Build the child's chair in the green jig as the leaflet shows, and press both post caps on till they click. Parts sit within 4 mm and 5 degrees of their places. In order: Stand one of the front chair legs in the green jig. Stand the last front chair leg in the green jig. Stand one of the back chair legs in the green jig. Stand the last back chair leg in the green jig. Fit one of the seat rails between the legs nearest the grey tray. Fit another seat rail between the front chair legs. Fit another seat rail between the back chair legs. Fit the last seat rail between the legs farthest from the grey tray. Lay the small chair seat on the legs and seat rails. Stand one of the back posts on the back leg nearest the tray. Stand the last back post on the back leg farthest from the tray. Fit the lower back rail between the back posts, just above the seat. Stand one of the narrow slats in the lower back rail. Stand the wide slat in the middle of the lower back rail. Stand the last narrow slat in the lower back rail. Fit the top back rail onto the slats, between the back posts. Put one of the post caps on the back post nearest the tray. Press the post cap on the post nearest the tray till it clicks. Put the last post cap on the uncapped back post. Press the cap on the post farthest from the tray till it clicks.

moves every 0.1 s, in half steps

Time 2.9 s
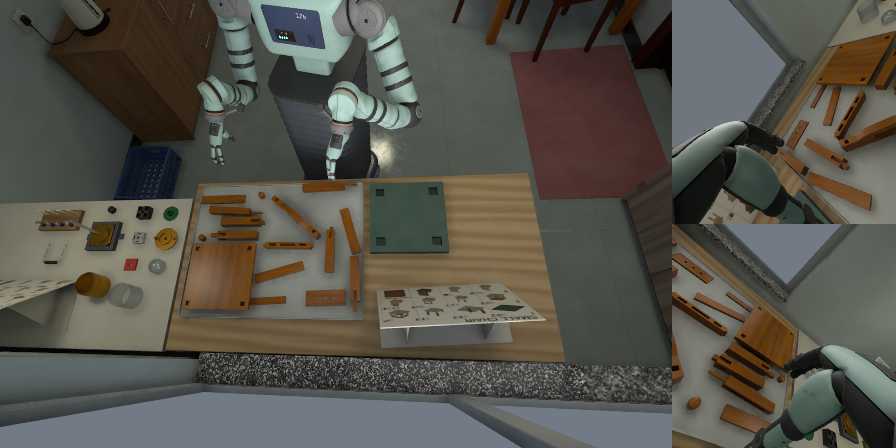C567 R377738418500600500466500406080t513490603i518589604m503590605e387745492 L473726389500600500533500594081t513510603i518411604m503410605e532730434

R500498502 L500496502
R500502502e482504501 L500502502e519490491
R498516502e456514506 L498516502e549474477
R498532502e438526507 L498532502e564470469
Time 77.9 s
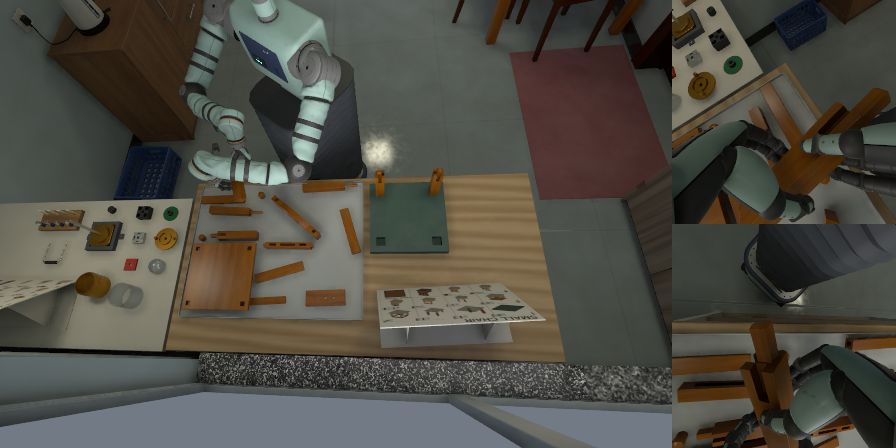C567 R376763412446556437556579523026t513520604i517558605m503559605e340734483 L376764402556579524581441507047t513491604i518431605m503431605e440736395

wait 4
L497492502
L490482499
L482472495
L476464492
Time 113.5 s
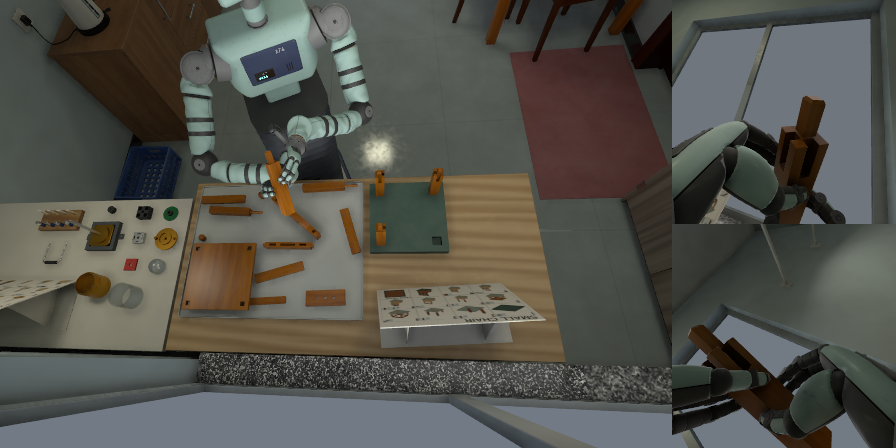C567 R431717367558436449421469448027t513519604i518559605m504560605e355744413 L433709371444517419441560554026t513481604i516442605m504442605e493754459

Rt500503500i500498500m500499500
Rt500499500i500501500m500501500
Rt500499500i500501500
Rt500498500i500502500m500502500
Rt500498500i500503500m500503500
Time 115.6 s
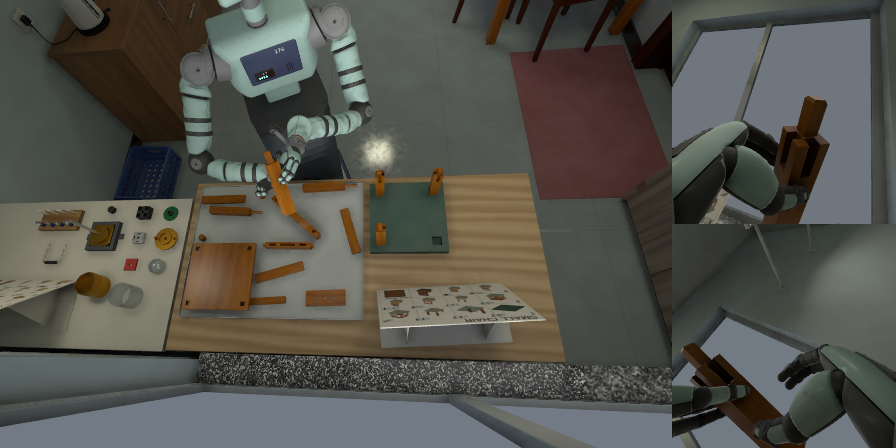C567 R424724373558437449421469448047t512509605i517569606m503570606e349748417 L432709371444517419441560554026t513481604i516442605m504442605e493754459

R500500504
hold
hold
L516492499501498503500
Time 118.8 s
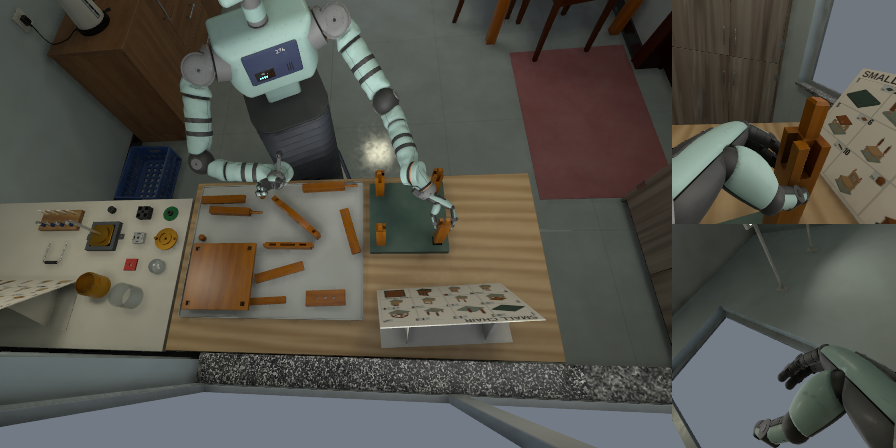C567 R424724373558436449421469448047t512509605i517569606m503570606e348748418 L554770348495557418400500505026t512481604i519443605m502442605e515740458

hold
hold
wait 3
L496494503
hold
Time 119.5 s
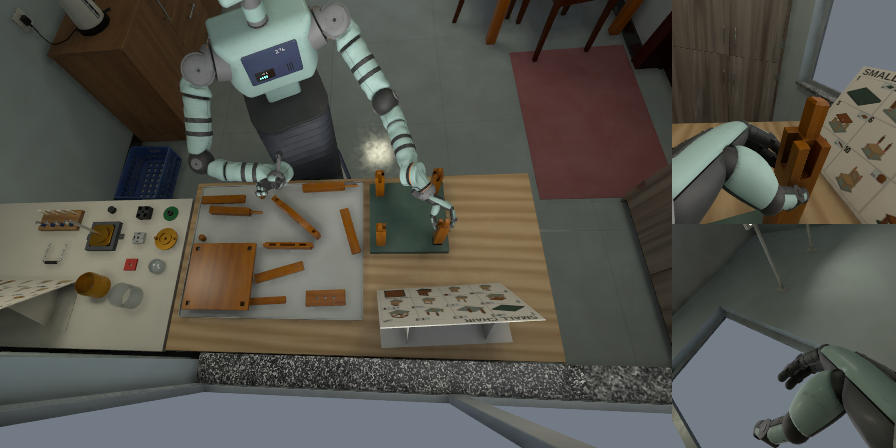C567 R424724373558436449421469448047t512509605i517569606m503570606e348748418 L554770348495557418400500505026t513481604i519443605m502442605e515740458

hold
hold
L499496502
L501500503497502501500
L501504503
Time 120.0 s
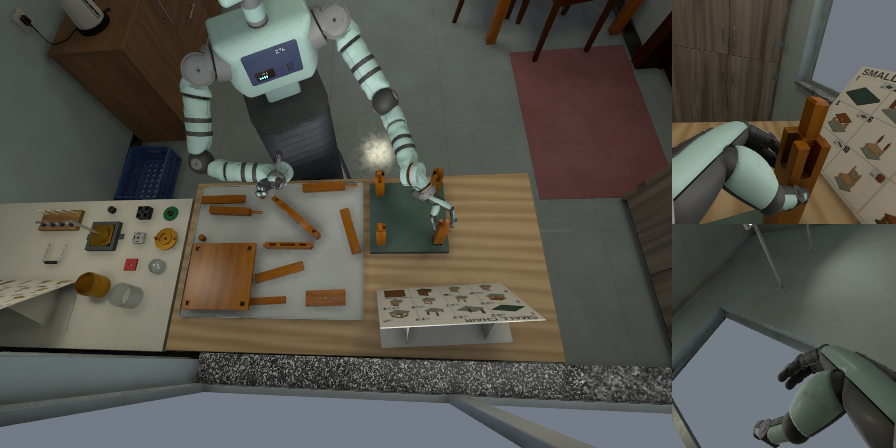C567 R424724373558436449421469448047t512509605i517569606m503570606e348748418 L554771348495556417400499506026t513481604i519443605m502442605e515740458

L499506502
L499506502
L498504504
L498504504
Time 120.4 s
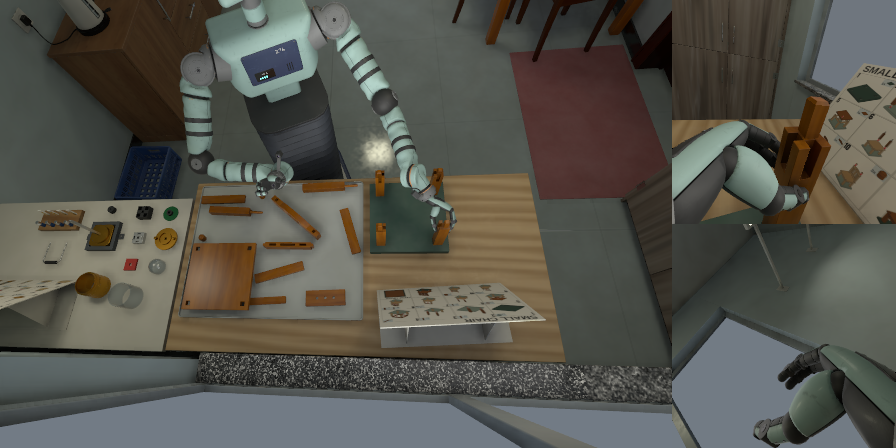C567 R424724373558436449421469448047t512509605i517569606m503570606e348748418 L554773348494556417400499506026t513481604i519443605m502443605e514740457

L498506504
L498506504
L498506504
L498504504
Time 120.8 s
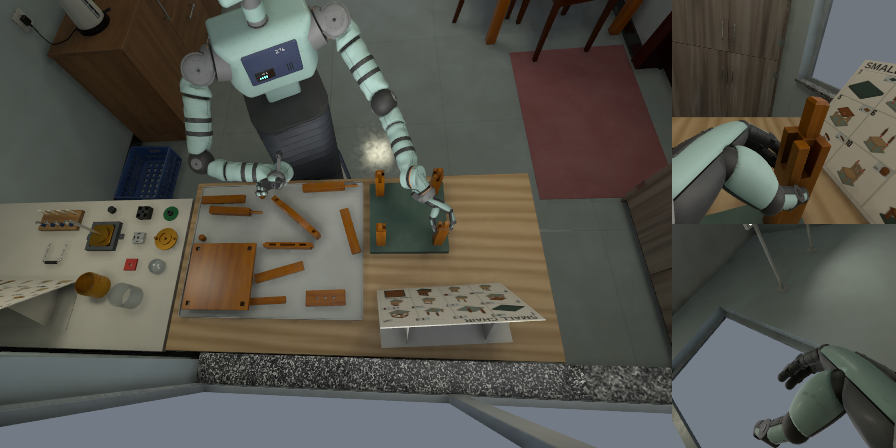C567 R424724373558436449421469448047t512509605i517569606m503570606e348748418 L554776348494556417400499506026t513481604i519443605m502443605e513740457

L498504504
L499506502
L499506502
L498502504
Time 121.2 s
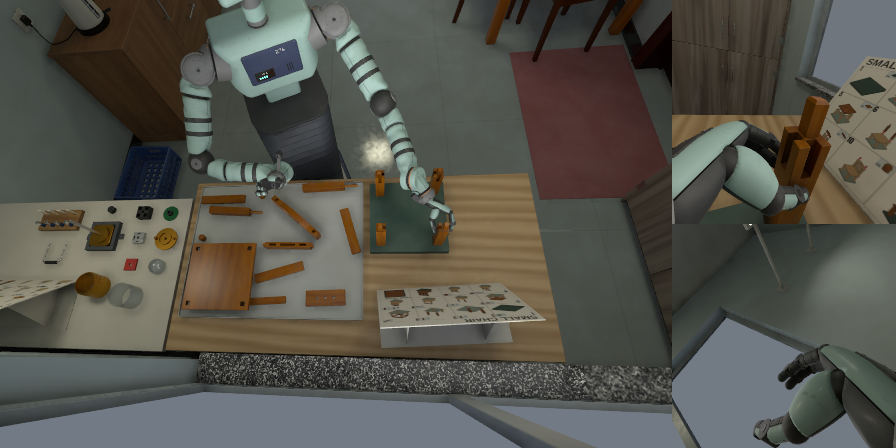C567 R424724373558436449421469448047t512509605i517569606m503570606e348748418 L554778348494556417400499506026t513481604i519443605m502443605e513740456

hold
hold
Lt502483496i499511497m501506499
Lt499500500i500501500m500501500
Lt500501500i500499500m500499500
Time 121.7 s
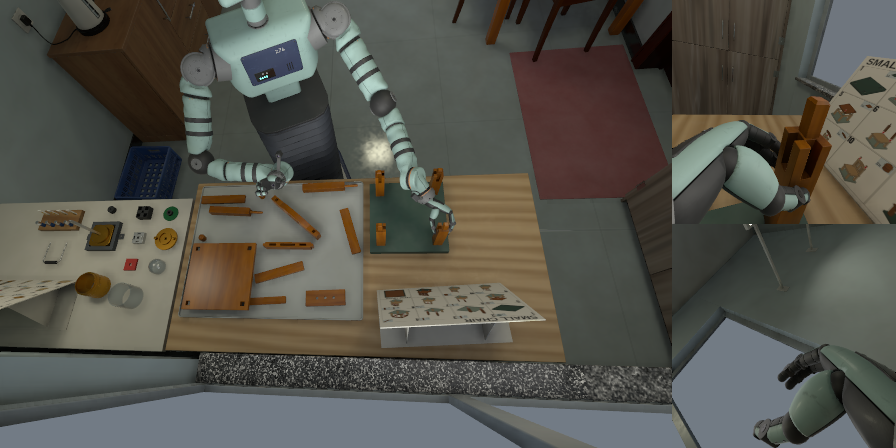C567 R424724373558436449421469448047t512509605i517569606m503570606e348748418 L554778348494556417400499506028t513483605i519442606m503442606e513740456

Lt500501500i500498500m499498500
L496498503t500501500i500498500m500498500
Lt500502500i500497500m500497500
Lt500507499i500492499m500492499
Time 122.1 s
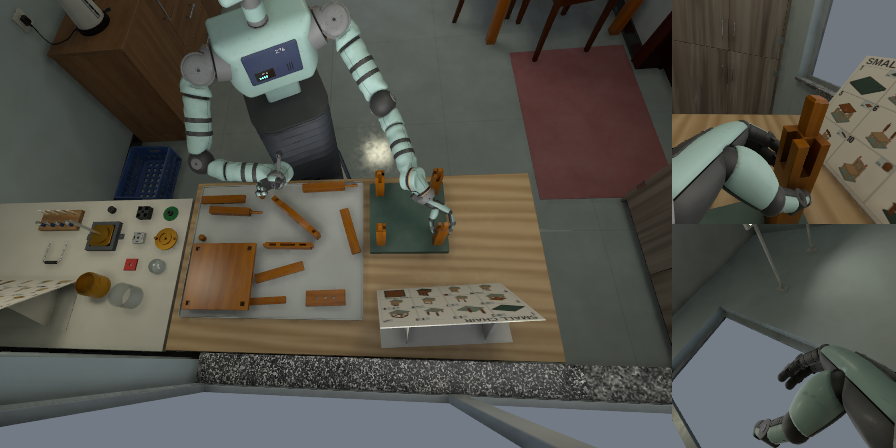C567 R424724373558436449421469448047t512509605i517569606m503570606e348748418 L554778348494556417400499506033t513485605i519439606m502439606e512740456

Lt500508500i499490500m501490500
Lt500505500i499493500m501493500
Lm501497500
hold
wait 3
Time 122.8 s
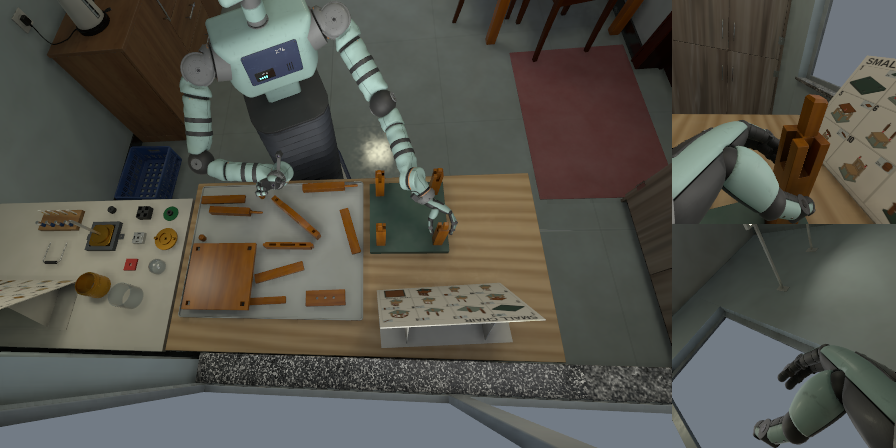C567 R424724373558436449421469448047t512509605i517569606m503570606e348748418 L554778348494556417400499506047t513491605i518431606m503431605e512740456

L500490509
L502484519
L501478530499500502500
L501472538
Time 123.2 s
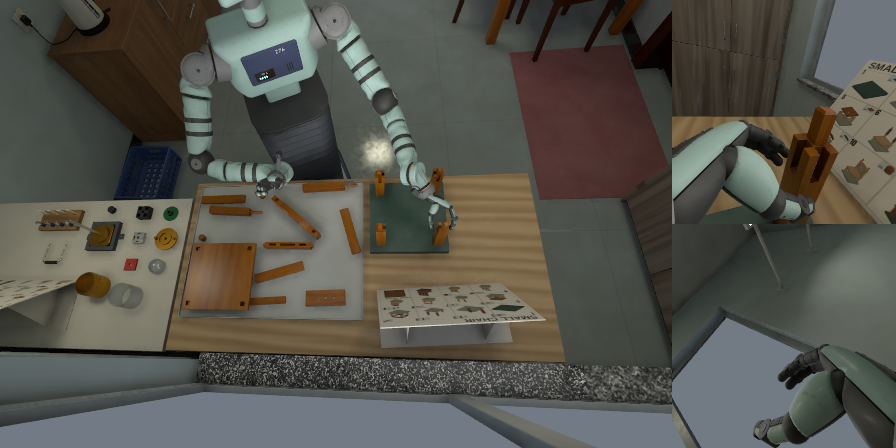C567 R424724373558436449421469448047t512509605i517569606m503570606e348748418 L555775353494556417400499506047t513491605i518431606m503431605e515743461

L501474537
L502480528
L500486518
hold
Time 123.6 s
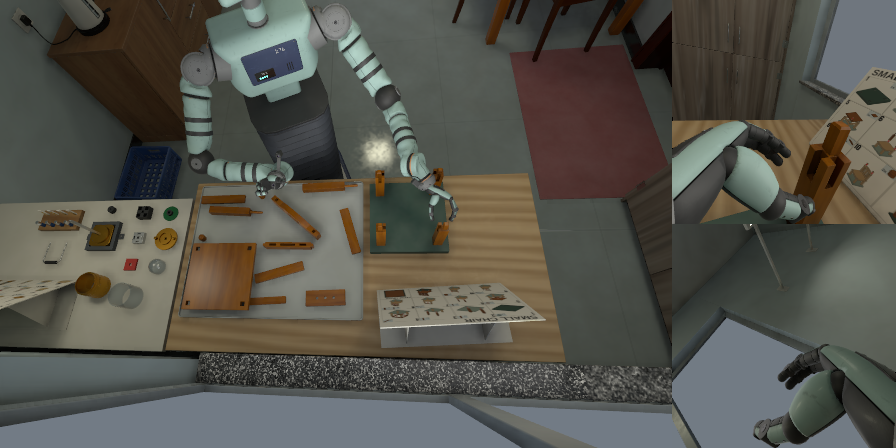C567 R424724373558436449421469448047t512509605i517569606m503570606e348748418 L555772358494556417400499506047t513491605i518431606m503431605e518748468

hold
hold
hold
L497480510504498500500t500503500i500496500m500496500e508494502
L496460516508494502500e510492503
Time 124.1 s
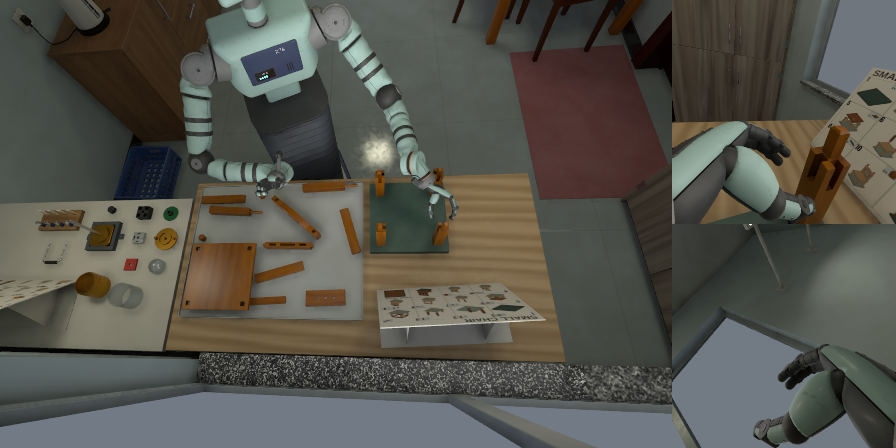C567 R424724373558436449421469448047t512509605i517569606m503570606e349748418 L555769359495558418400498505050t513492605i518429606m503429605e519747469

L496438525516490504500e506492496
L495418531522488505500e502488487
L492406537526486507500e495482475
L492400537526484507500e489476461
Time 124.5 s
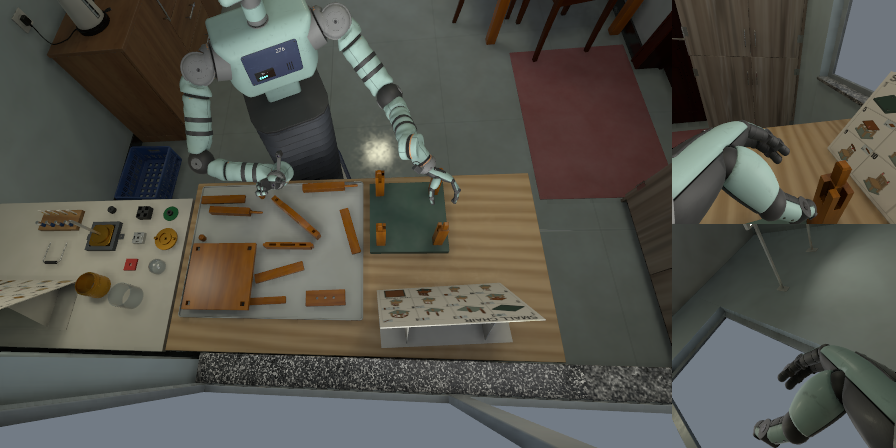C567 R424724373558436449421469448047t512509605i517569606m503570606e349748418 L554752366500570429400494494054t513494605i518427606m503427605e519745467

L493412532524484506500e486474457
L493430526521488504500
L496446521516492504500
L497464514510494503500
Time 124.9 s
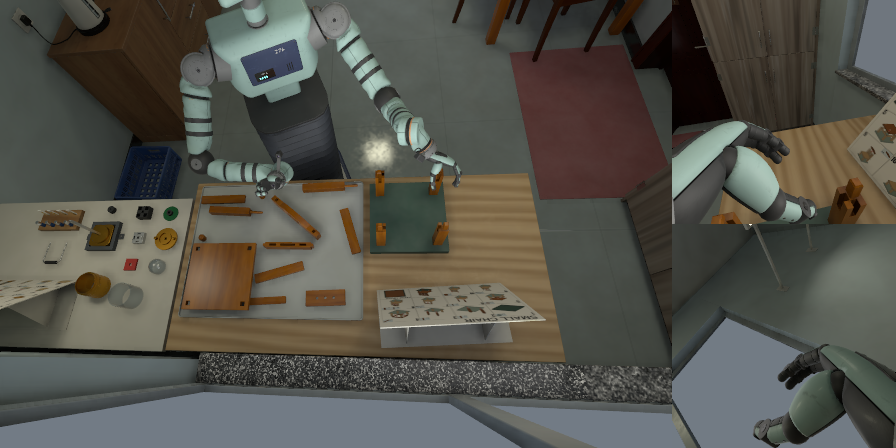C567 R424724373558436449421469448047t512509605i517569606m503570606e349748418 L553738371502579438401492486054t513494605i518427606m503427605e516741459

L496480507506496501500
hold
hold
L499496502
B500499499
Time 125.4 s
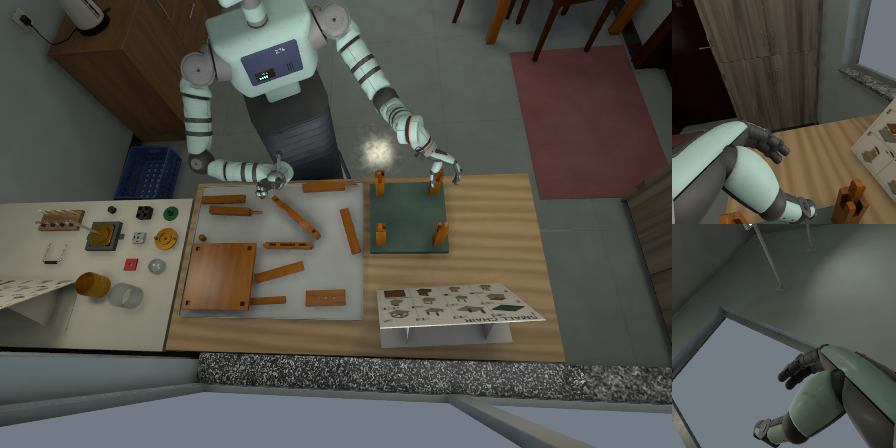C567 R424724373558436449421469448047t512509605i517569606m503570606e348748418 L553737372503580440402492484054t513494605i518427606m503427605e515739457

B498494491
B495486476
B492477460
B489469447
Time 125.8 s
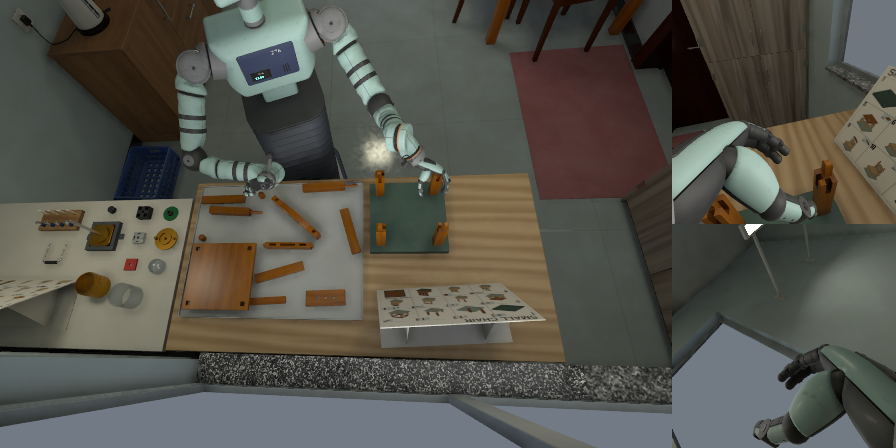C567 R411724373555437445417468454047t512509605i517569606m503570606e336748423 L539738363498580440401491491054t513494605i518427606m503427605e506739451

B487464439
B486463436
B486464437
B488468444
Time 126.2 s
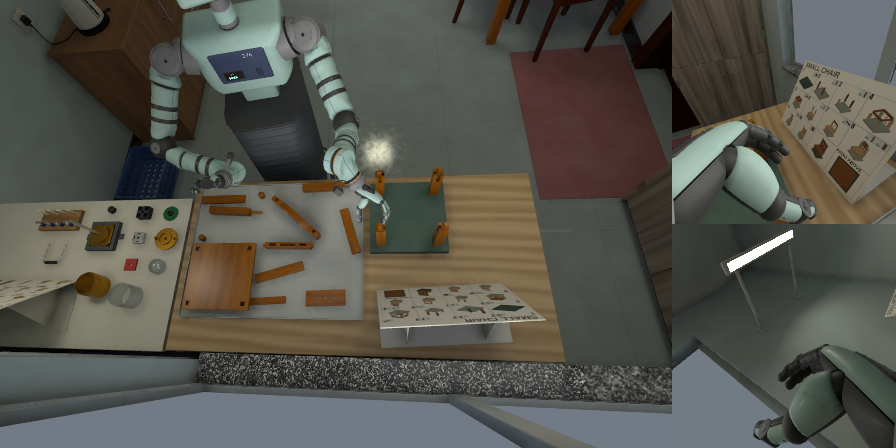C567 R367724378543436436410469470047t512509605i517569606m503570606e306748441 L491737344488580441401492510054t513494605i518427606m503427605e478739436

B491475456
B494483471
hold
hold
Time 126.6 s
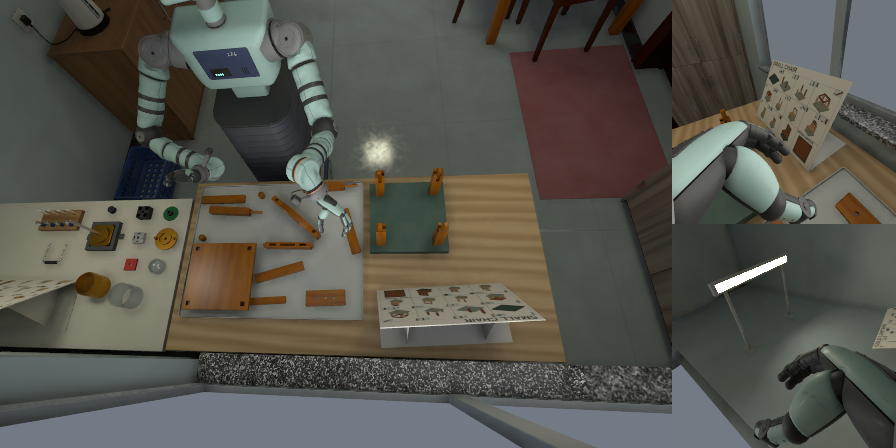C567 R347724384537436432407469479047t512509605i517569606m503570606e293748452 L468737338483580443402493519054t513494605i518427606m503427605e463739431

hold
hold
hold
hold
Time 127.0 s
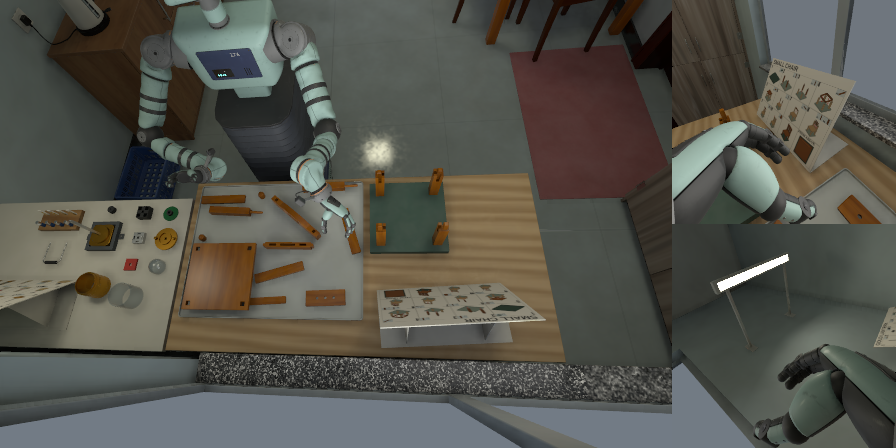C567 R349724384537437432407469479047t512509605i517569606m503570606e293748452 L470737338482580443402492519054t513494605i518427606m503427605e463739431

hold
hold
hold
hold
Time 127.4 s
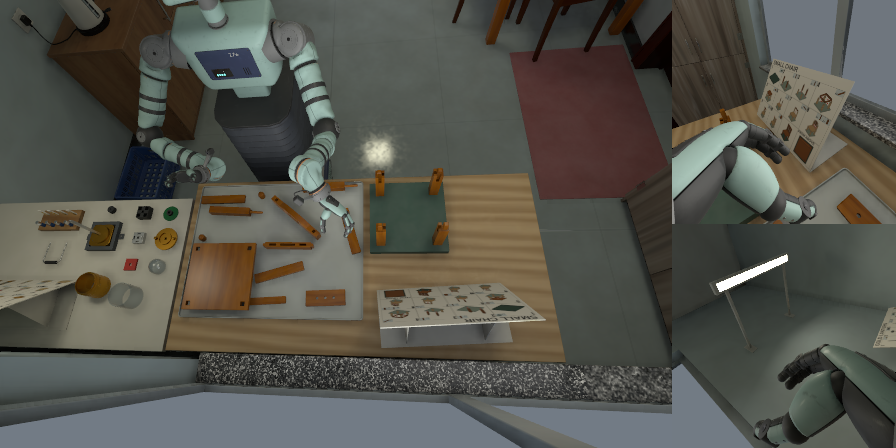C567 R349724384537436432407469479047t512509605i517569606m503570606e293748452 L469737338482580443402492519054t513494605i518427606m503427605e463739431

L501512510506496499500
L502530520512492499500
L505550529520488498500
L508568537527484497500
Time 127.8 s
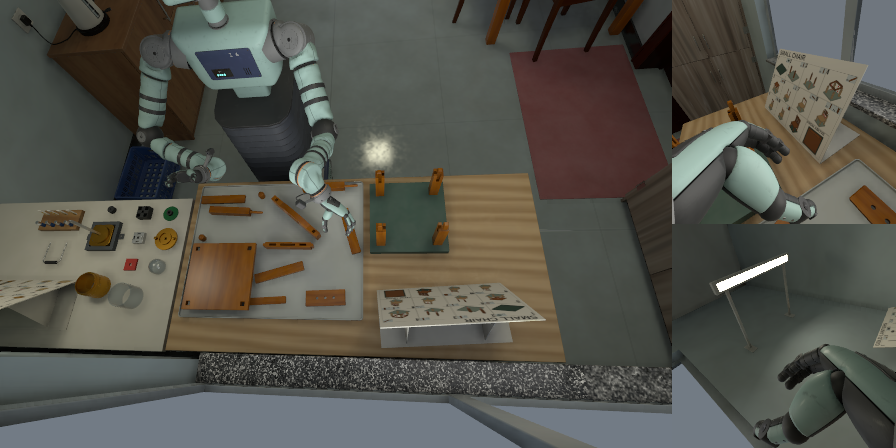C567 R349724384537436432407469479047t512509605i517569606m503570606e293748452 L470745342486585450401491513054t513494605i518427606m503427605e461742432

L509584543533482496500
L510594548537480496500e479516508
L512596550537478496500e481512506
L512596550537478494500e479508504
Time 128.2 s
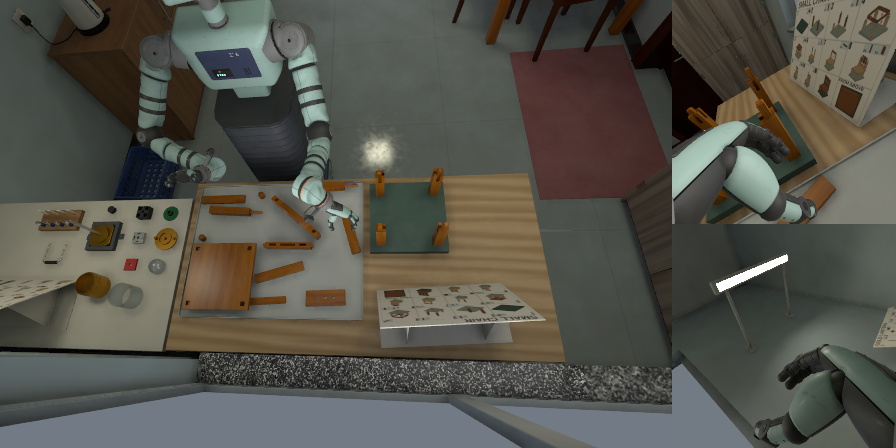C567 R349724384537436432407469479047t512509605i517569606m503570606e293748452 L473766352494596472400493496054t513494605i518427606m503427605e456746435

L512592550537478494500e480502498
L511588546535480496500e485496492
L508578535527484497500e491490491
L505562525516490498500
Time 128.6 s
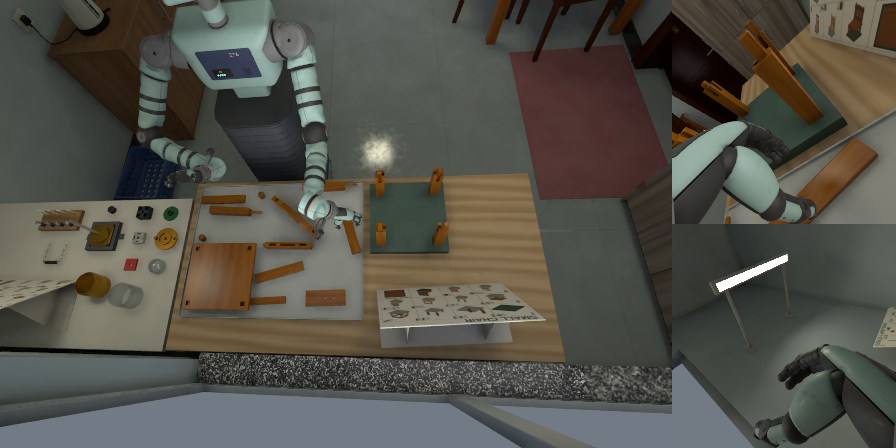C567 R349724384537436432407469479047t512509605i517569606m503570606e293748452 L476786362500600497402499480054t513494605i518427606m503427605e453746435

L503544512508496499500
L501530506502498500500
L500512502
L500500502
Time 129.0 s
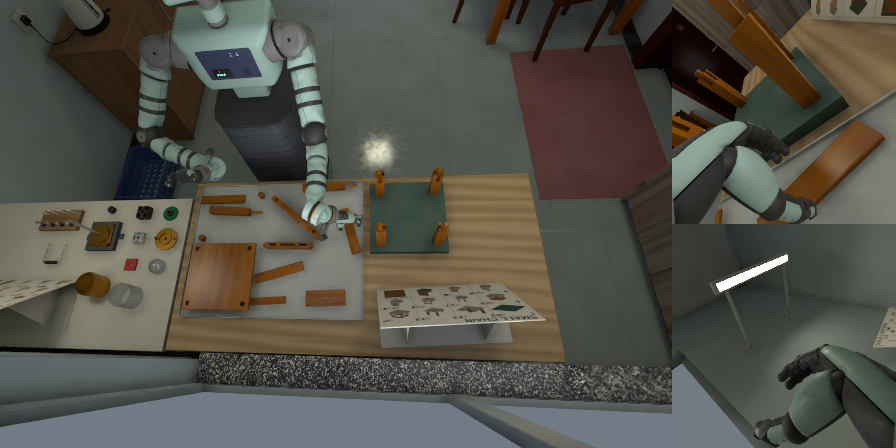C567 R349724384537436432407469479047t512509605i517569606m503570606e293748452 L476794364500600500403500477054t513494605i518427606m503427605e453745434

hold
hold
L498510502
L498524502
L500528502
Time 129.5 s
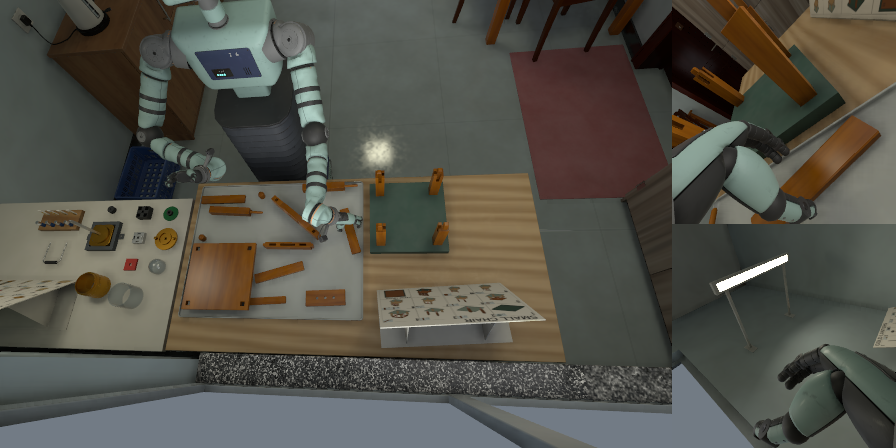C567 R349724384537436432407469479047t512509605i517569606m503570606e293748452 L476796364500600500403500477054t513494605i518427606m503427605e453745433

L500528504
L500522504
L500512502
L500504502
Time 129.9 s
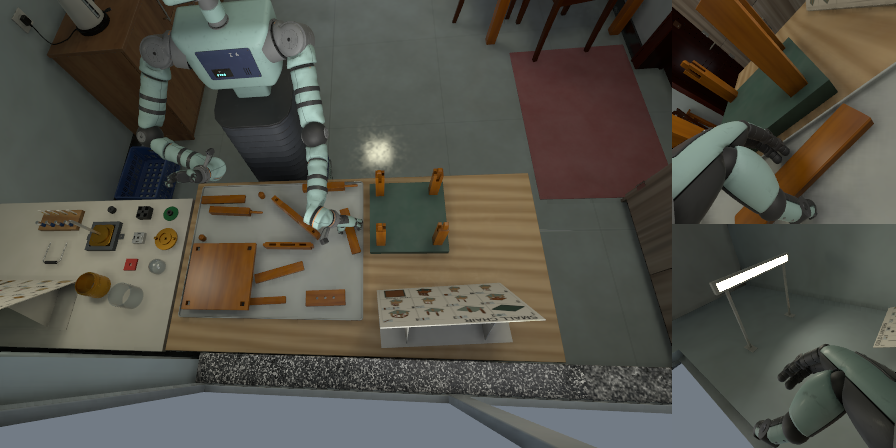C567 R349724384537436432407469479047t512509605i517569606m503570606e293748452 L476803364500600500403500477054t513494605i518427606m503427605e453744432

hold
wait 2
Lt500495500i500504500m500505500
hold
Li500504500
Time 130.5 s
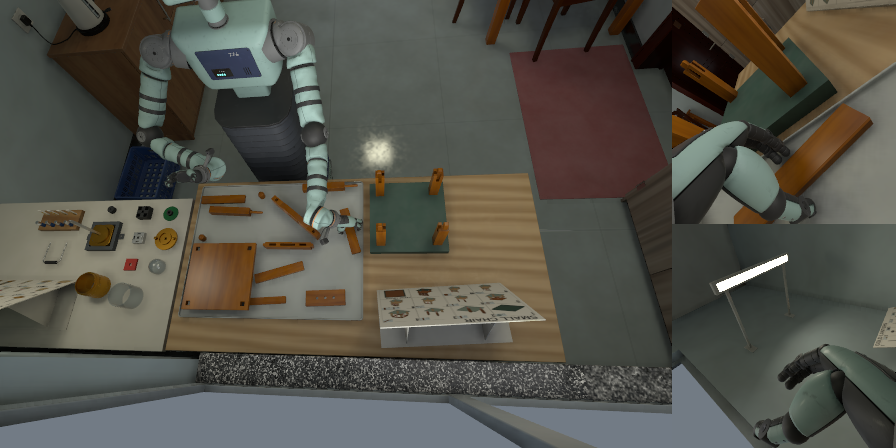C567 R348724384537436432407469479047t512509605i517569606m503570606e293748452 L476803364500600500403500477050t513492605i518430606m503430605e452743432

Lt500495500i500505500m500505500
Lm500505500
Lt500496500i500505500m500505500
Lt500496500i500505500m500505500
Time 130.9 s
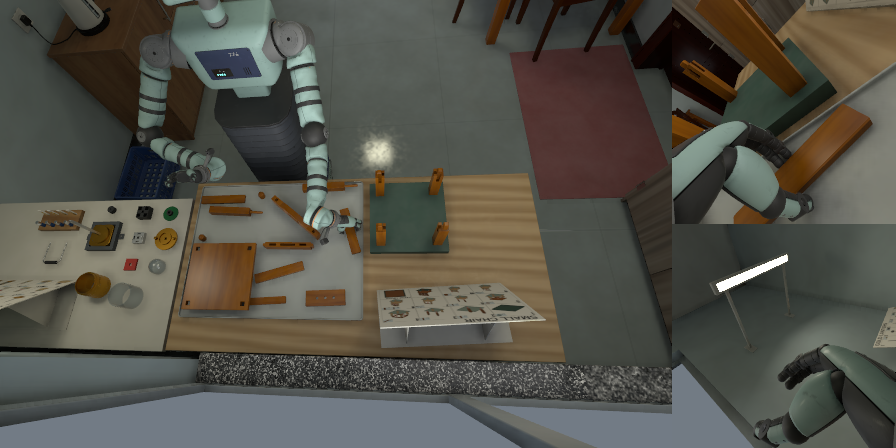C567 R348724384537436432407469479047t512509605i517569606m503570606e293748452 L476803364500600500403500477043t513489605i518433606m503435605e453743432

Lt500496500i500505500m500505500
Lt500496500i500506500m500505500
Lt500495500i500506500m500505500
Lt500495500i500506500m500505500
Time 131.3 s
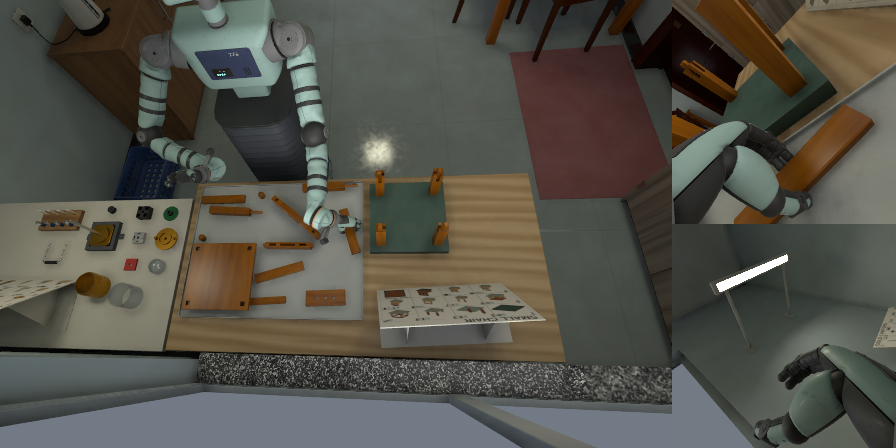C567 R348724384537436432407469479047t512509605i517569606m503570606e293748452 L476803364500600500403500477035t513486605i518438606m503440605e453743432

Lt500500499i500506500m500499500
Li500507500m500499500
Lt500495499i500503499m500502499
Lt501489499i499506498m500505499
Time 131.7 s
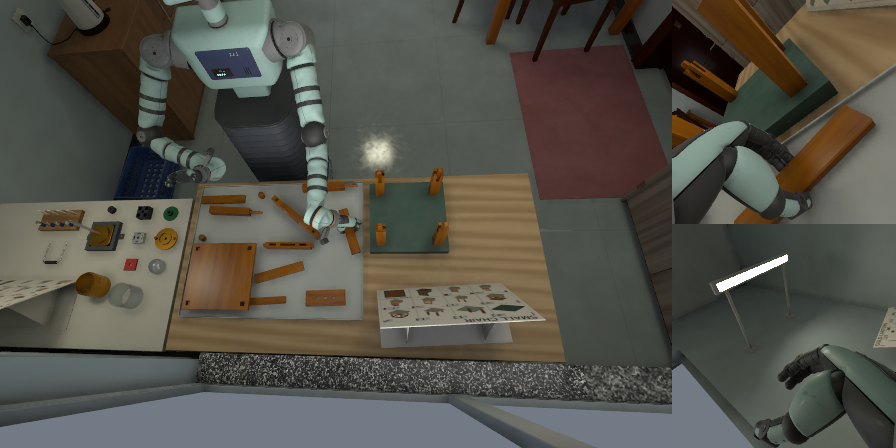C567 R349724384537436432407469479047t512509605i517569606m503570606e293748452 L476803364501600500403501477034t513487604i518441606m503440605e453743432

Lt501484498i499508498m500506499
Li499509498
hold
hold
L500482504m500505498
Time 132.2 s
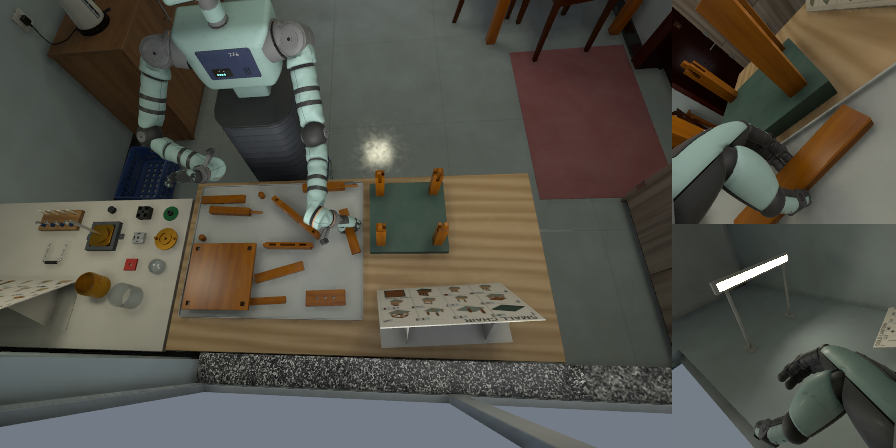C567 R349724384537436432407469479047t512509605i517569606m503570606e293748452 L476803364501600500403501477031t513484604i518441606m503441606e453743432

L498462504500500502500
L492436497498502504500
L485420488495504509500
L467416470490510519500
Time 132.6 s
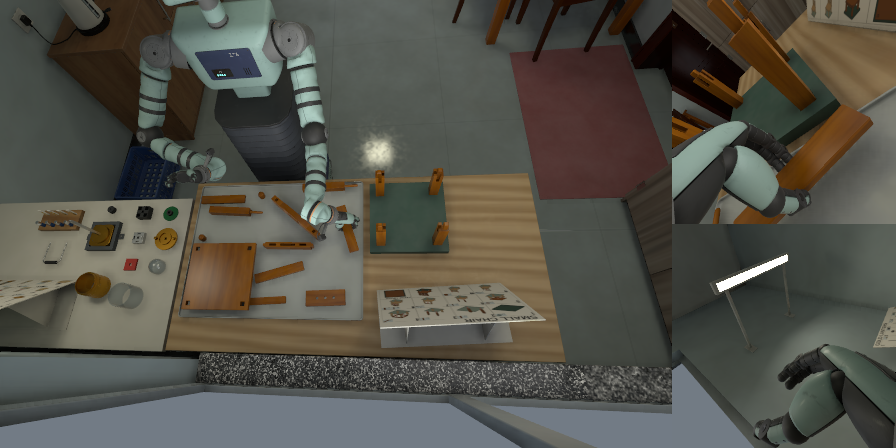C567 R349724384537436432407469479047t512509605i517569606m503570606e293748452 L474791362496600498402496479031t513485604i517441606m503441605e452745434

L451418454485514528500e495472477
L439422452484518532500
L432422460486520537500
L427420469489520539500
